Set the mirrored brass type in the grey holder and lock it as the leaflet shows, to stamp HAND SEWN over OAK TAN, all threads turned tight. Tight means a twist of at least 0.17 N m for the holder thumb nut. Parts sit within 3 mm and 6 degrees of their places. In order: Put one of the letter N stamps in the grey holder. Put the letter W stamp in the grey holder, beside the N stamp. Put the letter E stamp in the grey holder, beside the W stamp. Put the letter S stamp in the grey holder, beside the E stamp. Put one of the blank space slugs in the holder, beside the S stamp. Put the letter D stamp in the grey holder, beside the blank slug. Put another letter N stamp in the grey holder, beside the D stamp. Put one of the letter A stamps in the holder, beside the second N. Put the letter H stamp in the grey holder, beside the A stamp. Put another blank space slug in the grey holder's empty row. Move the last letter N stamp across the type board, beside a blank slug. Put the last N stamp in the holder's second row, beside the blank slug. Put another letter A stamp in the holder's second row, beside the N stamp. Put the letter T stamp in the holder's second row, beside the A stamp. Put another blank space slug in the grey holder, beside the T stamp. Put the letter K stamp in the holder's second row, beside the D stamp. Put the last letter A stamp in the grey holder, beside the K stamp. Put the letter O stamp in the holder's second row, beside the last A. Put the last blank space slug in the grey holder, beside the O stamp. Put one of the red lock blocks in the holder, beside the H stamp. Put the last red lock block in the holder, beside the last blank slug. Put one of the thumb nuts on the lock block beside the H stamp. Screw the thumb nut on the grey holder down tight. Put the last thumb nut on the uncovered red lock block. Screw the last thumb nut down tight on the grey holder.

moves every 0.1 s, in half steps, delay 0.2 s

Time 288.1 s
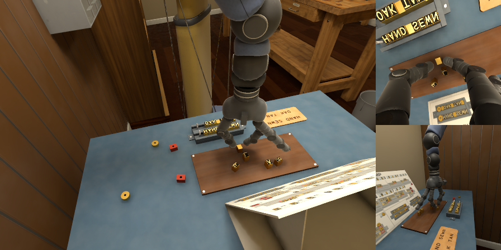C543 R528618352500600501598500478072t500478676i515520679m485625656e472438365

R500510504
hold
R500500502
R500498502
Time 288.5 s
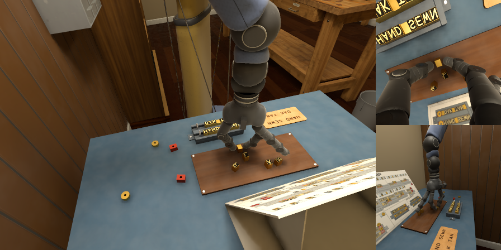C543 R528622352500600501597500478072t500478676i515520679m485625656e473441364

hold
hold
Rt500508500i500493499
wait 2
Ri500497500
Rt500504500i500495500
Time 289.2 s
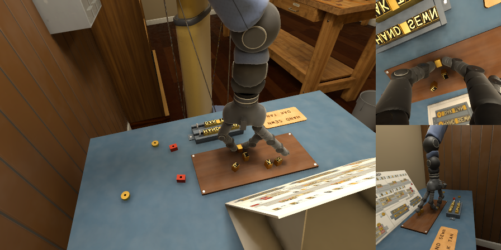C543 R528622352500600501597500478065t500483677i515516678m485625656e473442364

Rt500505500i500493500
Rt500506499i500491499
Rt500506498i500490498
Rt500507496i500489495
Rt500507495
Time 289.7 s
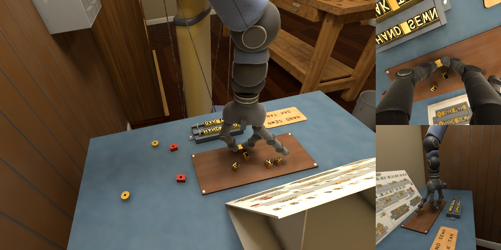C543 R528622352500600501597500478062t500485678i515514680m485625656e473441364

hold
hold
R498494504
R498490504
